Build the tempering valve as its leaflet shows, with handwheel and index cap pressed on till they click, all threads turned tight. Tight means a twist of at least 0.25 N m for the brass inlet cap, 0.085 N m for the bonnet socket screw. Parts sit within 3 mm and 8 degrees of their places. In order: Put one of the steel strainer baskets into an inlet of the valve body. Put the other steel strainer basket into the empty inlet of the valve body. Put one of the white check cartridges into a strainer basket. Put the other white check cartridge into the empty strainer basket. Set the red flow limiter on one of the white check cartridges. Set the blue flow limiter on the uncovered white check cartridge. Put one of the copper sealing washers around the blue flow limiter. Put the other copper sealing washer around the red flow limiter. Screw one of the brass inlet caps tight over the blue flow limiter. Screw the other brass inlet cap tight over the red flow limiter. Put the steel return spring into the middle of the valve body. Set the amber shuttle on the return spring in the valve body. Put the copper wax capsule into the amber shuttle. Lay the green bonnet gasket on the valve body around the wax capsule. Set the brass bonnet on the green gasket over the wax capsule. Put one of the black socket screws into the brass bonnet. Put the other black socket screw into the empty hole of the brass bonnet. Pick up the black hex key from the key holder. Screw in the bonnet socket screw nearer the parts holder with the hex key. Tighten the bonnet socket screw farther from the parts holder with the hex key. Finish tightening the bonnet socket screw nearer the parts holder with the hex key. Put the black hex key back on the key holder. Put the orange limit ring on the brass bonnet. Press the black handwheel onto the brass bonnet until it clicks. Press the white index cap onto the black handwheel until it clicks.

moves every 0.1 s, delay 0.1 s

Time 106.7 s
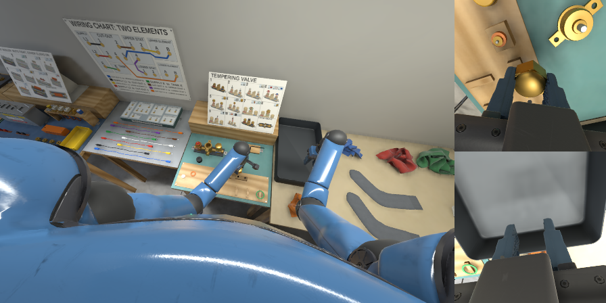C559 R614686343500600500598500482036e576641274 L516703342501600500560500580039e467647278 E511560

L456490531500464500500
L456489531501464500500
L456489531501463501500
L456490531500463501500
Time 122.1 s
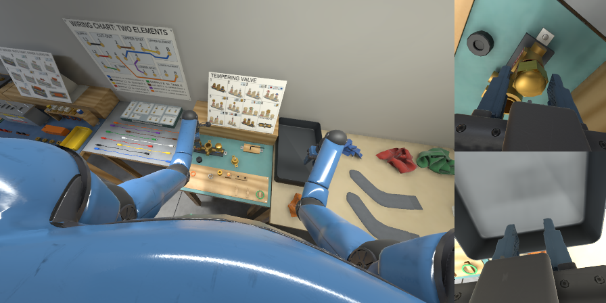C559 R614686343500600500598500482036e576641274 L455701385500600500459500591052e453638305 E511560

L500500500500447500500
L500500500500451499500
L500500500500470500500
L500500499500490500500
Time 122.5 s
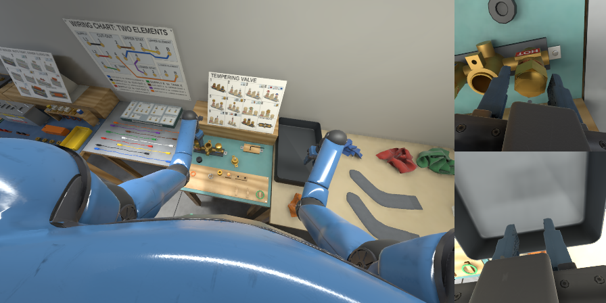C559 R614686343500600500598500482036e576641274 L455701385500600500413500549052e453638305 E511560

L500499499500498500500
L500499499500500500478
L500499500
hold
hold
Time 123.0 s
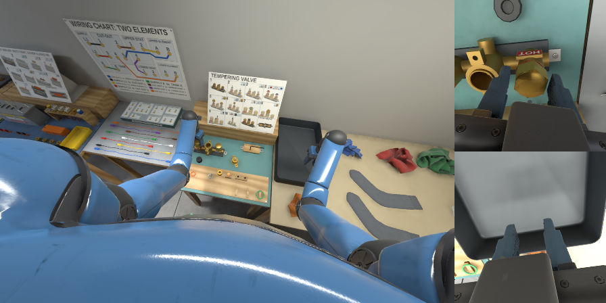C559 R614686343500600500598500482036e576641274 L455701384500600500411500546052e453638305 E511560

hold
hold
L501500500500504500500
L501500500500522500500
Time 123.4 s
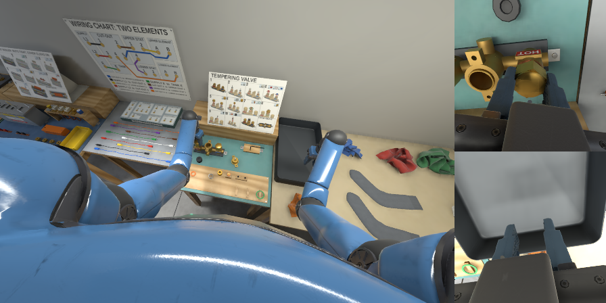C559 R614686343500600500598500482036e576641274 L455701385500600500411500546039e453638305 E511560

L501500500500542500500
L501500500500551500500
L501500500500554500500
L501500500500554500500
